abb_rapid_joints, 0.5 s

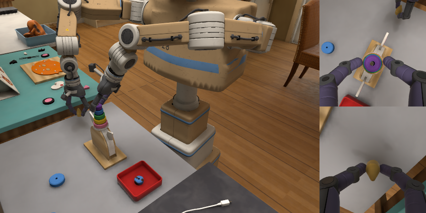R joints 103 33 -128 96 -58 6 -143, 404 -298 80, 0 0 -100, 42 -91 0, 18, tips 0 -17 146, 0 17 146. L joints 107 -3 -106 80 -46 10 -161, 438 -91 226, 16 -47 -87, -95 -32 0, 33, tips 0 25 146, 0 -24 146. Torso joints 484. Base. Camera 858 548 704, -64 -54 -55, -65 76 1
T_ROB_R: MoveAbsJ [102.8,33.3,-127.9,96.2,-57.8,6.1,-143.4], vmax, fine, tool0;
T_ROB_R: g_MoveTo 18.3;
T_ROB_R: Set_thumb [0.0,-17.5,145.8];
T_ROB_R: Set_index [0.0,17.4,146.2];
T_ROB_L: MoveAbsJ [106.9,-2.5,-106.2,80.3,-46.0,9.9,-160.8], vmax, fine, tool0;
T_ROB_L: g_MoveTo 32.9;
T_ROB_L: Set_thumb [0.0,25.0,145.9];
T_ROB_L: Set_index [0.0,-24.4,146.5];
Set_torso [483.7];
Set_base [0.0,0.0,0.0];

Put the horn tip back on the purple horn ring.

T_ROB_R: MoveAbsJ [104.9,33.2,-127.3,97.6,-59.1,7.4,-144.0], vmax, fine, tool0;
T_ROB_R: g_MoveTo 2.5;
T_ROB_R: Set_thumb [0.0,-5.0,140.8];
T_ROB_R: Set_index [0.0,1.9,141.2];
T_ROB_L: MoveAbsJ [108.5,-2.3,-105.3,80.7,-47.2,10.6,-159.5], vmax, fine, tool0;
T_ROB_L: g_MoveTo 43.4;
T_ROB_L: Set_thumb [0.0,30.2,145.9];
T_ROB_L: Set_index [0.0,-30.6,146.4];
